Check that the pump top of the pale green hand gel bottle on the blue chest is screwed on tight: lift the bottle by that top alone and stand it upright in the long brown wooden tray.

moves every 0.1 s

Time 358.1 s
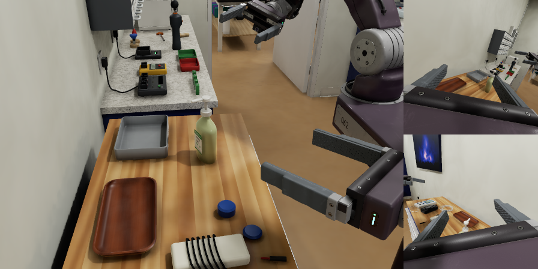C531 R526557491437507423425468558110e587510500 L534565353431507572573499569110e595502325

R500499499
R499501497501501498500
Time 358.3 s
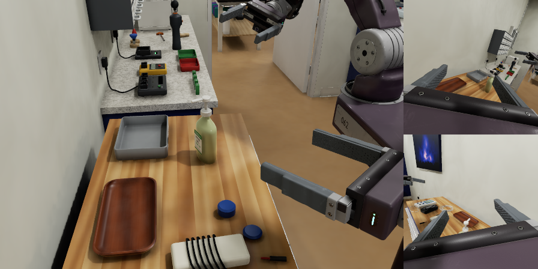C531 R526557491437507423425468558110e587510500 L534565353431507572573499569110e595502325

R497505494502503495500 L501499499
R494508490504505491500
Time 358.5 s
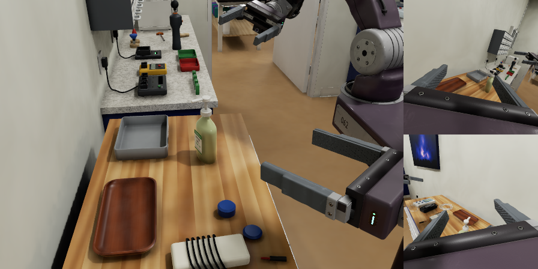C531 R525559489435511425425470560110e588509498 L534565353431507572573499569110e595502325

R491510486506507487500
R490511483507508485500 L500500499
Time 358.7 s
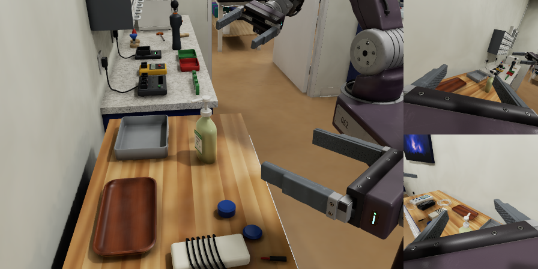C531 R523561486433521429426475562110e588505494 L534565353431507572573499569110e595502325

R490512483507508484500
R490512484507509484500
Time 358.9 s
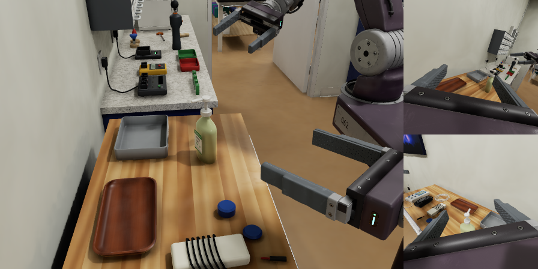C531 R521564483432532434427480566110e589500488 L534565353431507572572499569110e595502325

R491512484507509485500
R491512484507508485500
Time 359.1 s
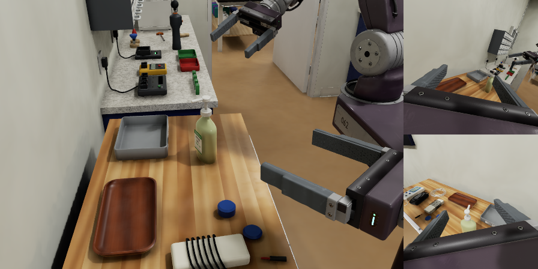C531 R519566479432542440430484569110e590497481 L534565353431507572572499569110e595502325

R492512485507508484500
R492512485507508484500
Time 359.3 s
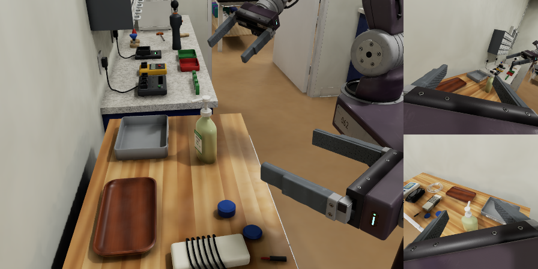C531 R517569477433550445431488572110e591494475 L534565353431507572572499569110e595502325

R492512485507508485485
R492512485507509485500
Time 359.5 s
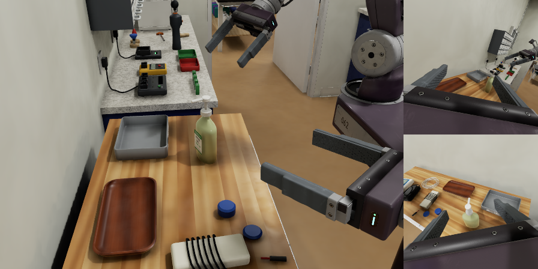C531 R515572473437562453435493576101e592492469 L534565353431507572572499569110e595502325

R492512485507509485471
R493512486507508485500
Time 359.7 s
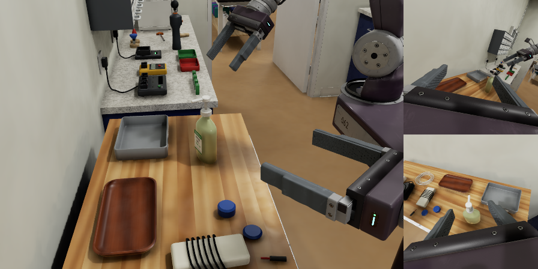C531 R514574471441569458439495579081e594491464 L534565353431507572572499569110e595502325

R493513487507508485485
R493513488507509485500
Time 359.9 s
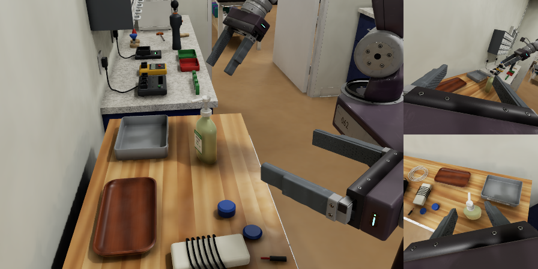C531 R512578467448579467444498583066e593491462 L534565353431507572572499569110e595502325

R493514488507509485500
R493513490506508487500
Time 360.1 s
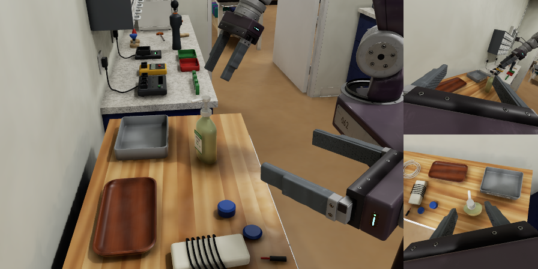C531 R510581465455586474449499586066e592491460 L534565353431507572572499569110e595502325

R494510492505506490500
R497506496503504493500
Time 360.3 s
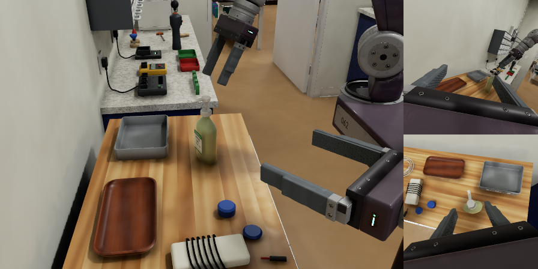C531 R509583463460589479452499588066e589491459 L533565353431507572572499569110e595502325

hold
R501500500
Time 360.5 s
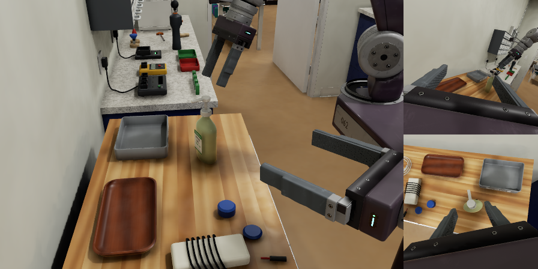C531 R509583463462590480453500588066e588491459 L533565353431507572573499569110e595502325

hold
hold
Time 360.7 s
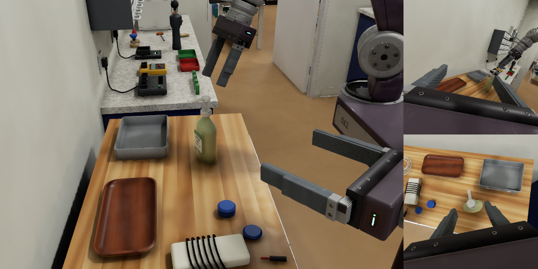C531 R509583463461590480453500588066e588491459 L534565353431507572573499569110e595502325

hold
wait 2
R502499500
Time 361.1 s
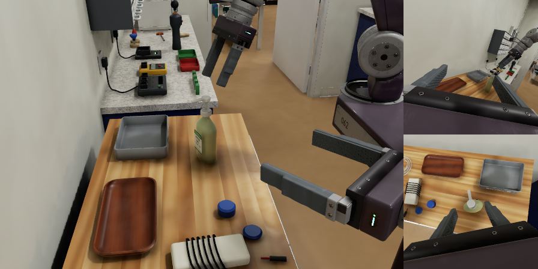C531 R509583463461590480453500588066e588491459 L534565353431507572573499569110e595502325

hold
hold
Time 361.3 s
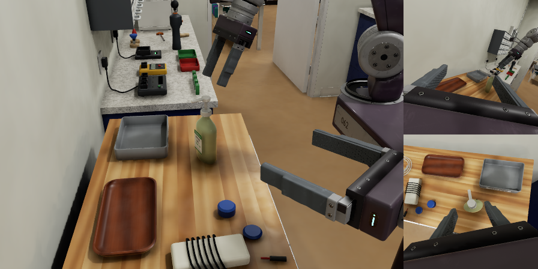C531 R509583463461590480453500588066e589491459 L534565353431507572573499569110e595502325

hold
R497509499
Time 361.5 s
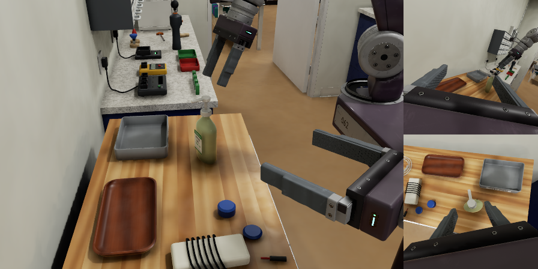C531 R509583463461590480453500588066e589491459 L534565353431507572573499569110e595502325

R494518498
R491525496
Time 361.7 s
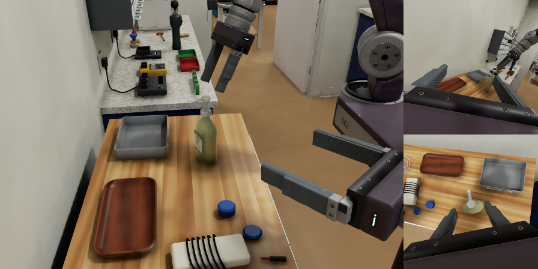C531 R508586462461590479453500588066e586492459 L534565353431507572573499569110e595502325

R490526496
R491522496
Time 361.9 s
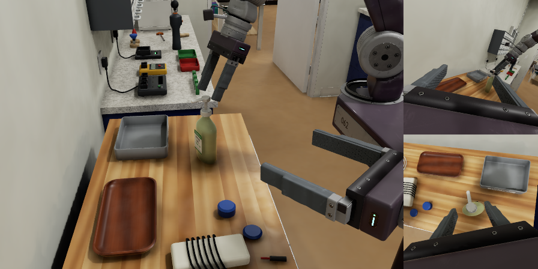C531 R505593461462590479453500588066e581494460 L533565353431507572573499569110e595502325

R493517496
R495511497
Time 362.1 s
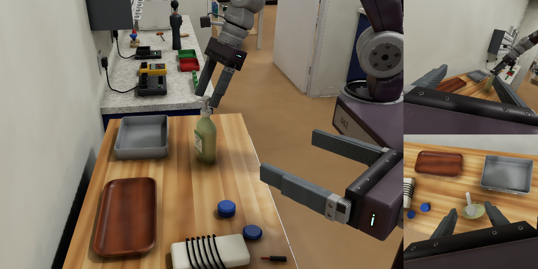C531 R504596460462590479453500588066e578495461 L533565353431507572573499569110e595502325

R497507498
R499503500
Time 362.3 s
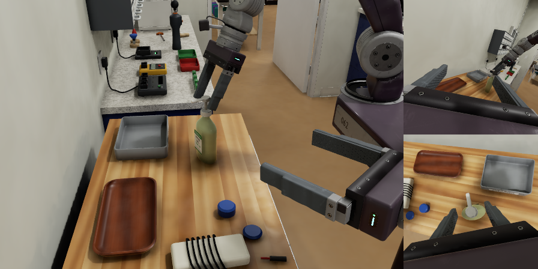C531 R503598460462590480453500588066e577496461 L534565353431507572573499569110e595502325

hold
hold
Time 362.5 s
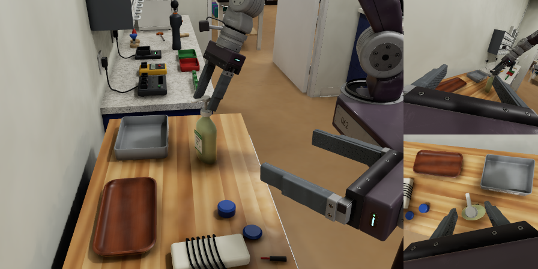C531 R503598460461590480453500588066e576496461 L534565353431507572573499569110e595502325

hold
R501499500500500500460
R501499500500500500460
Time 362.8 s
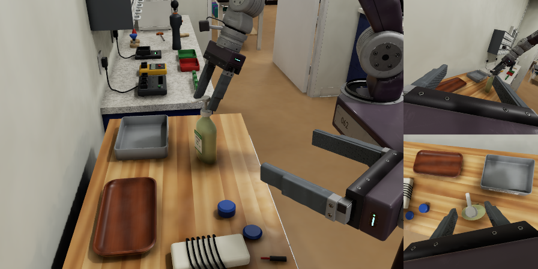C531 R503598460461590480453500588066e576496461 L534565353431507572573499569110e595502325

R501499500500500500460
R501500500500500500461
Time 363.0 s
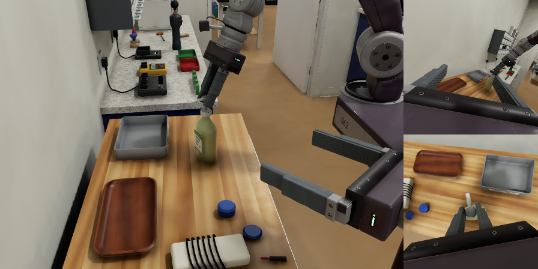C531 R503598460461590480453500588026e577496461 L534565353431507572573499569110e595502325

hold
hold
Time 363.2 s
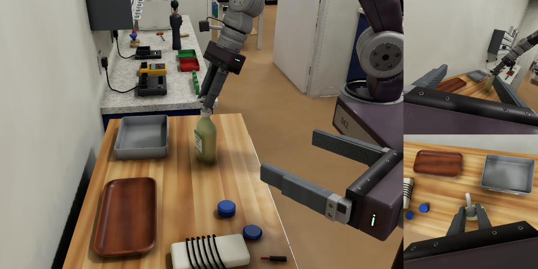C531 R503598460461590480453500588023e576496461 L534565353431507572573499569110e595502325

hold
hold
R500496500
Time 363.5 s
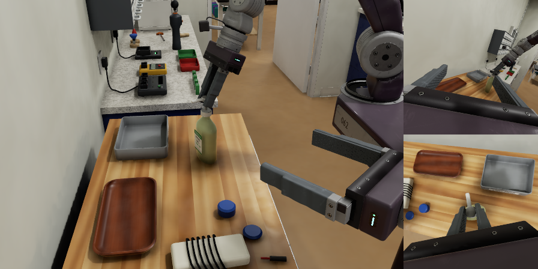C531 R503598460461590480453500588022e576496461 L534565353431507572573499569110e595502325

R500490500
R499482499
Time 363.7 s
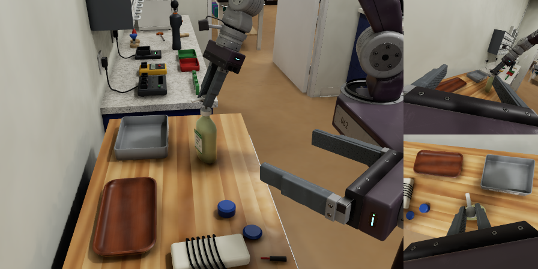C531 R503597460462590480453500588022e577496461 L533565353431507572573499569110e595502325

R497474495
R490470488
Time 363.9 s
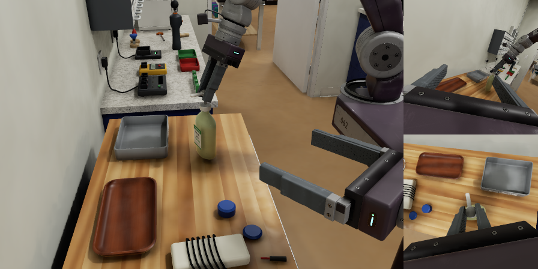C531 R502594459462590480453500588022e579495460 L533565353431507572573499569110e595502325

R482473478
R474480470
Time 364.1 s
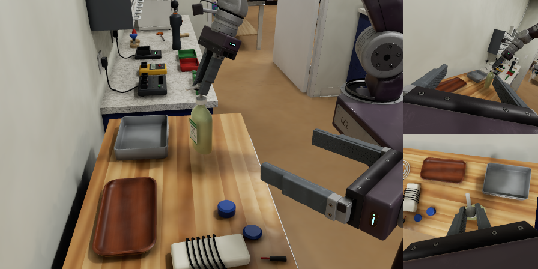C531 R499587455462590480453500588022e579495458 L534565353431507572573499569110e595502325

R470489466
R470495465
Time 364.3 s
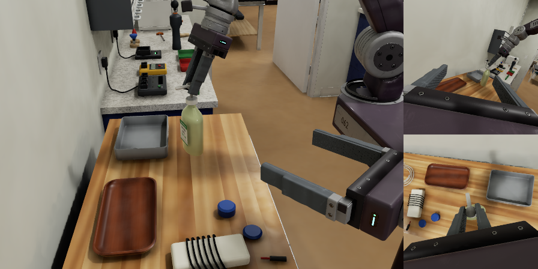C531 R492585448462591480453500588022e576496456 L534565353431507572572499569110e595502325

R470497465
R470498465
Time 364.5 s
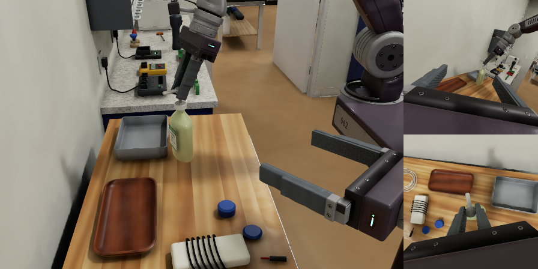C531 R486584441462591480453500588022e571498453 L533565353431507572572499569110e595502325

R470498465
R470498465
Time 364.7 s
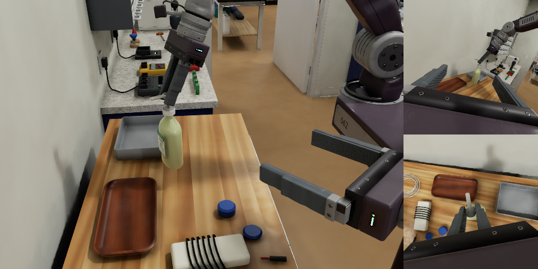C531 R480584433462591480453500588022e566502450 L533565353431507572572499569110e595502325

R470498465
R470498465
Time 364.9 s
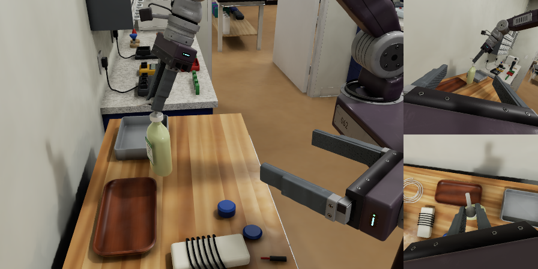C531 R473584426463591480453500588022e560506447 L533565353431507572572499569110e595502325

R469499465
R472501468
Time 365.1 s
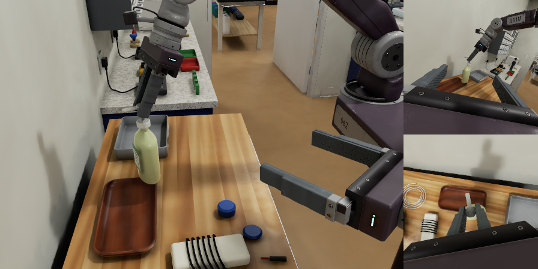C531 R467585419463591480453500588022e554512443 L533565353431507572572499569110e595502325

R476504472
R482507479
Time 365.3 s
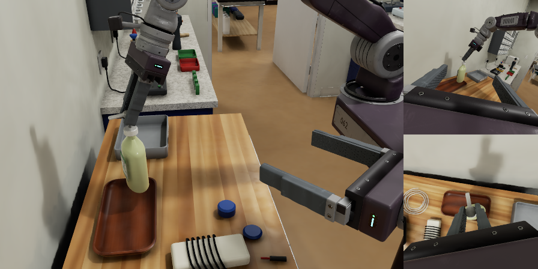C531 R461586412462591480453500588022e550519440 L533565353431507572572499569110e595502325

R489510487
R495509495499500501500
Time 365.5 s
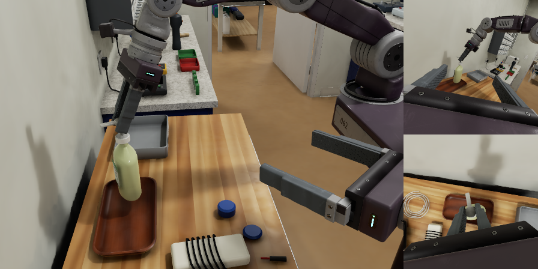C531 R458588409462590480453500588022e547524438 L533565353431507572572499569110e595502325

hold
hold
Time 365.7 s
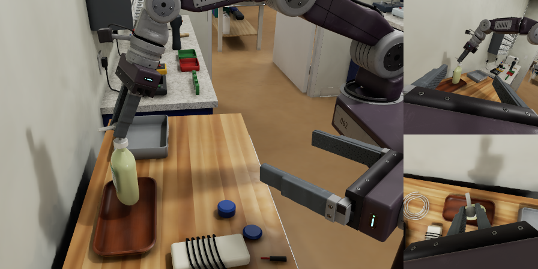C531 R458590408462590480453500588022e546525438 L533565353431507572573499569110e595502325

R502498501
hold
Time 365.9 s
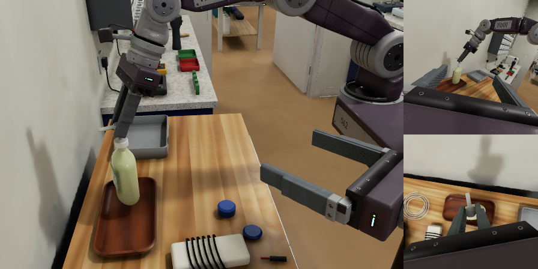C531 R458590409462590480453500588022e546525438 L533565353431507572573499569110e595502325

R502500500
R503505500
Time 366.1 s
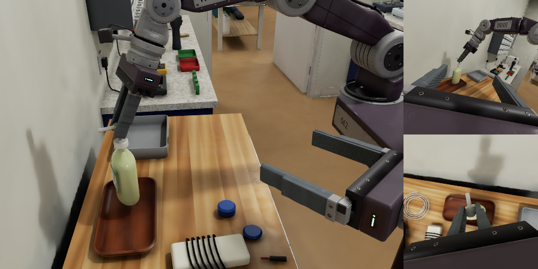C531 R458590408462590480453500588022e546525438 L533565353431507572573499569110e595502325

R504512499
R504513499 L502499501
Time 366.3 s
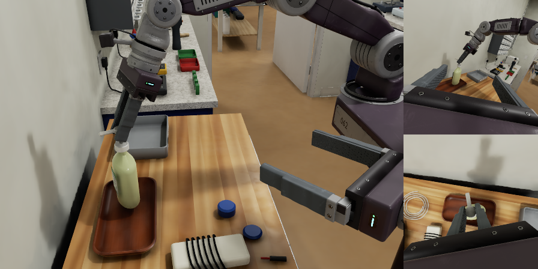C531 R458593408461590479453500588022e547524438 L533565353431507572573499569110e595502325

R503511500
R502507501
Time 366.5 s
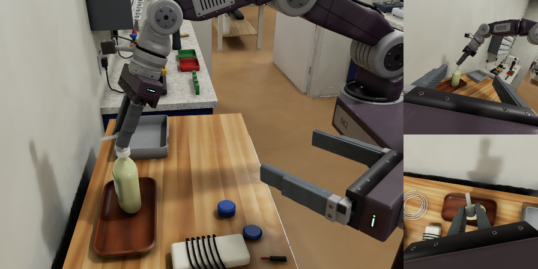C531 R459595408461590480453500588022e546525437 L533565353431507572573499569110e595502325

R502504502
hold
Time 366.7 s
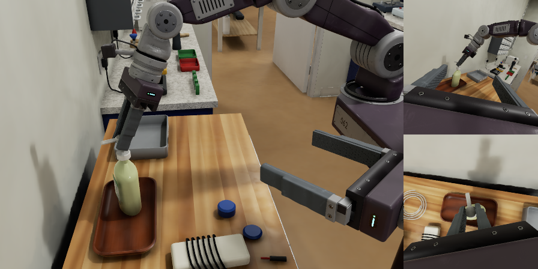C531 R459597408461590480453500588022e546525437 L533565353431507572573499569110e595502325

hold
hold
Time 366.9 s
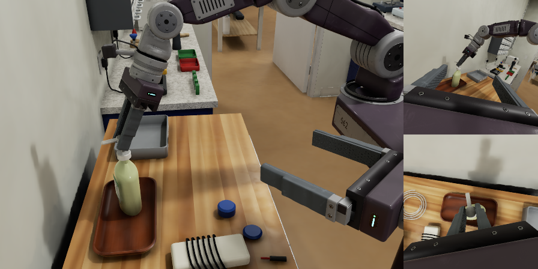C531 R459597408461590479453500588022e546525437 L534565353431507572573499569110e595502325

hold
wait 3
R502498502
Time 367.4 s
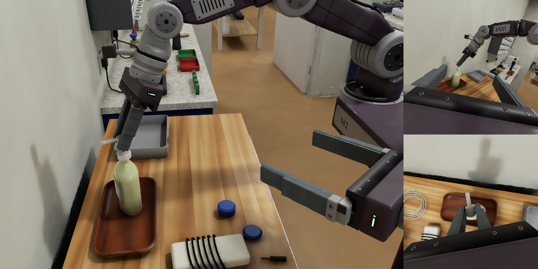C531 R459597408461590480453500588022e546525437 L534565353431507572573499569110e595502325

hold
hold
hold
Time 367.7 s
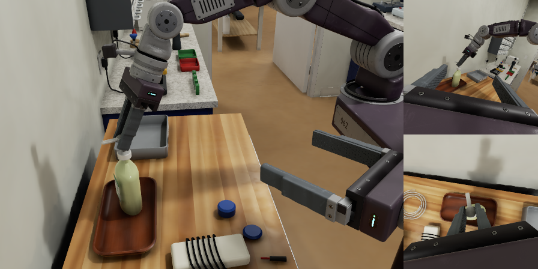C531 R459597408462590480453500588022e546525438 L533565353431507572573499569110e595502325

R501499501500500500540
R501499501500500500540
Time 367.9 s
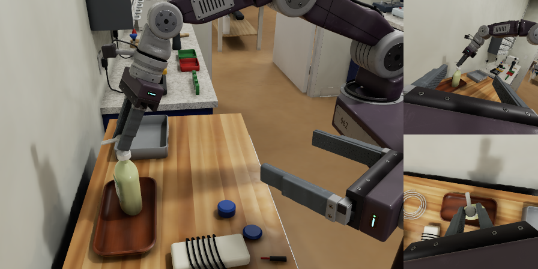C531 R459597408462590480453500588043e546525438 L534565353431507572573499569110e595502325

R501499501500500500538
hold
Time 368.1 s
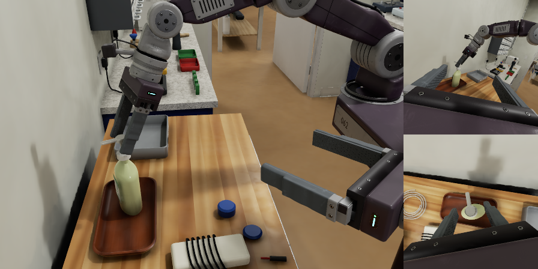C531 R459597408462590480453500588065e546525437 L534565353431507572573499569110e595502325

hold
hold
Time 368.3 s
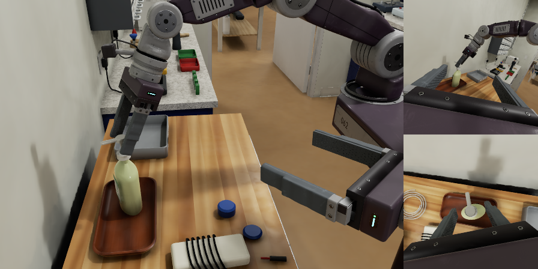C531 R459597408462590480453500588066e546525437 L534565353431507572573499569110e595502325

R504494502
R509484504
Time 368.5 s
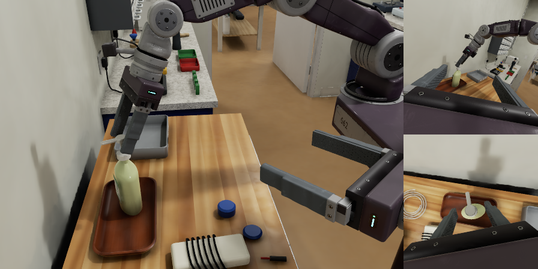C531 R459595408462590480453500588066e546525438 L533565353431507572573499569110e595502325

R515473508
R521465511
